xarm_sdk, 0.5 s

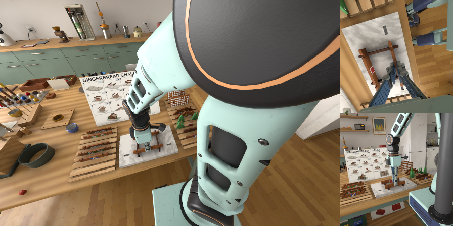R 289 169 856, 0 1 -100, -100 -6 0, 7. Base. Camera -1 118 1388, 68 -15 -72, -21 -98 0
arm.set_servo_cartesian([289.5, 168.6, 856.4, 179.8, 0.3, -86.3])
arm.set_gripper_position(41)
base.move(0.0, 0.0, 0.0)

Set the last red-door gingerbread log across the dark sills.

arm.set_servo_cartesian([289.7, 168.7, 850.3, 179.3, 0.4, -86.8])
arm.set_gripper_position(103)
base.move(-0.1, 0.2, 0.0)
